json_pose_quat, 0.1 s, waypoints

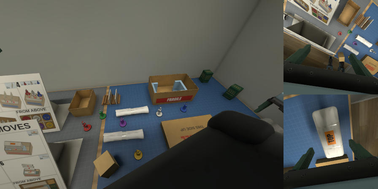R 121 -611 138, 0 1 -100, -96 29 0, 100. L 518 223 424, 0 0 -100, 0 -100 0, 110. Base. Head -26 46. Camera 182 -35 500, 63 -30 -72, -44 -90 0
{"right": {"position": [0.121, -0.611, 0.138], "rotation": [0.002, -0.595, 0.803, 0.002], "gripper": 0.100}, "left": {"position": [0.518, 0.223, 0.424], "rotation": [0.000, -1.000, 0.000, 0.001], "gripper": 0.110}, "base": [0.000, 0.000, 0.000], "head": [-0.451, 0.800]}

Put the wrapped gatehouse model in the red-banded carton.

{"right": {"position": [0.122, -0.611, 0.138], "rotation": [0.002, -0.596, 0.803, 0.002]}, "left": {"position": [0.517, 0.223, 0.427], "rotation": [0.000, -1.000, 0.000, 0.000]}, "base": [0.000, 0.000, 0.001], "head": [-0.444, 0.799]}
